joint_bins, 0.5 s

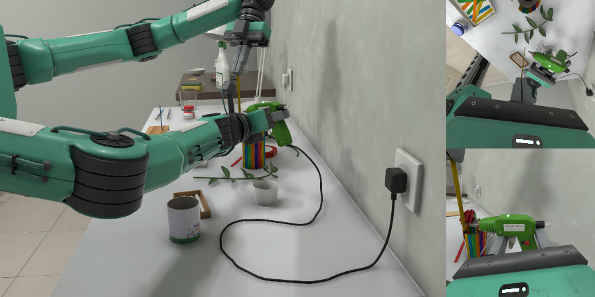R joints 77 4 -92 76 158 26 79, 734 241 182, 68 73 -3, 69 -63 37, 55. L joints 95 44 -74 67 119 -111 -88, 648 306 292, -28 -44 -85, 84 -54 0, 1. Torso joints 517. Base. Camera 636 -801 438, -3 95 -30, 100 2 -4

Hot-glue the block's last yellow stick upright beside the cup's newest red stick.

124 127 129 126 123 127 129 128 123 123 127 120 126 128 122 0 135 128 128 128
